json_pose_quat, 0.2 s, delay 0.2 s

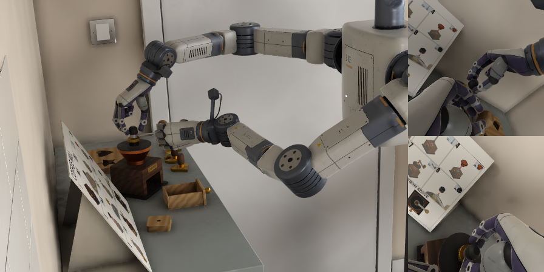R 659 -338 188, -1 0 -100, 99 14 -1, 28, tips 15 25 124, 24 68 126, 6 68 125, -10 40 64, -22 40 57. L 567 -336 181, 24 -96 -18, -97 -24 0, 12, tips 15 -33 124, 21 -60 126, 4 -60 125, -12 -61 122, -27 -63 109. Camera 842 1465 747, -20 -93 -31, -97 23 -6
{"right": {"position": [0.659, -0.338, 0.188], "rotation": [0.003, -0.656, -0.755, 0.004], "gripper": 0.028, "thumb": [0.015, 0.025, 0.124], "index": [0.024, 0.068, 0.126], "middle": [0.006, 0.068, 0.125], "ring": [-0.010, 0.040, 0.064], "little": [-0.022, 0.040, 0.057]}, "left": {"position": [0.567, -0.336, 0.181], "rotation": [0.396, 0.604, -0.472, 0.506], "gripper": 0.012, "thumb": [0.015, -0.033, 0.124], "index": [0.021, -0.060, 0.126], "middle": [0.004, -0.060, 0.125], "ring": [-0.012, -0.061, 0.122], "little": [-0.027, -0.063, 0.109]}}

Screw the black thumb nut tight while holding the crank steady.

{"right": {"position": [0.660, -0.339, 0.189], "rotation": [0.003, -0.360, -0.933, 0.002], "thumb": [0.015, 0.026, 0.124], "middle": [0.006, 0.067, 0.125], "ring": [-0.010, 0.040, 0.065], "little": [-0.022, 0.040, 0.058]}, "left": {"position": [0.568, -0.336, 0.181], "index": [0.021, -0.061, 0.126]}}
